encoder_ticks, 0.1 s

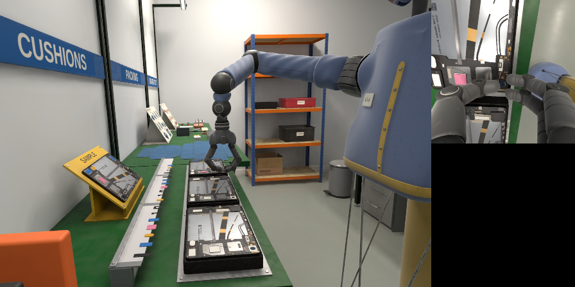R joints 113 57 -122 128 -73 3 -22, 587 -333 839, 0 1 -100, -100 0 0, 10, tips 0 -18 158, 15 15 159, -15 15 160. Torso joints 601. Base. Camera 692 769 1163, -7 -98 -18, -100 7 -3
3338,2695,665,3499,1216,2082,1794,10,0,-18,158,15,15,159,-15,15,160,601,0,0,2048

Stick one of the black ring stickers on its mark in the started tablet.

3338,2694,665,3498,1216,2083,1794,8,0,-16,158,15,15,159,-15,13,160,601,0,0,2048
